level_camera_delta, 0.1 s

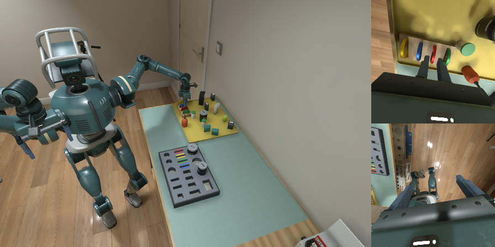R -438 530 477, 0 100 0, -73 0 -68, 110. L 16 903 1243, 0 100 1, 30 1 -95, 21. Base. Camera 984, 2 66 75, 100 -2 0

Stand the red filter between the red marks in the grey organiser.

R500500500 L501520500500500500500 B500500500
